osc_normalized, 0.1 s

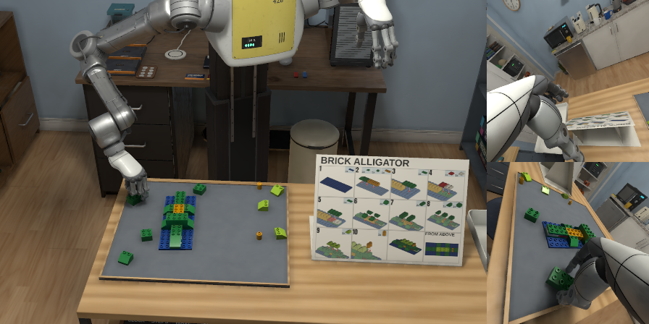R 279 -489 34, -1 0 -100, 88 47 -1, 24, tips 14 22 134, 16 79 136, 7 47 80, -11 43 71. L 578 96 552, 0 0 -100, -100 0 0, 104, tips 9 10 133, 25 -112 135, 6 -113 135, -11 -113 131. Base. Camera 1781 -711 1222, -76 29 -58, 36 93 1

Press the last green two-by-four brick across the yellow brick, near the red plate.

[0.000, -0.001, -0.009, 0.000, 0.000, 0.000, 0.58, -0.002, 0.019, 0.000, 0.001, -0.018, 0.000, 0.000, 0.000, 0.000, 0.000, 0.000, 0.000, 0.000, 0.000, 0.000, 0.000, 0.000, 0.000, -1.00, 0.000, 0.000, 0.000, 0.000, 0.000, 0.000, 0.000, 0.000, 0.000, 0.000, 0.000, 0.000, 0.000, 0.000, 0.000]
